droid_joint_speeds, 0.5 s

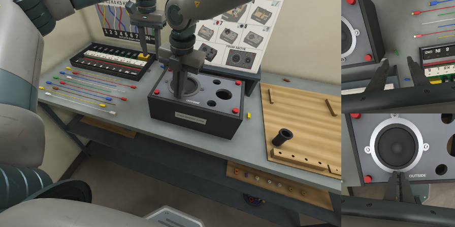R joints 127 -8 -122 90 -46 60 85, 520 140 947, 0 0 -100, -18 -98 0, 8. L joints 106 42 -97 81 101 -95 -142, 686 320 980, 0 0 -100, 0 100 0, 50. Torso joints 601. Base. Camera 128 28 1322, 60 22 -77, 34 -94 0

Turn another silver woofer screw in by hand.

[0.23, -0.18, -0.32, -0.01, 0.50, -0.21, 1.45, 1.00, 0.00, 0.00, 0.00, 0.00, 0.00, 0.00, 0.00, 0.61, 0.000, 0.000, 0.000, 0.000]
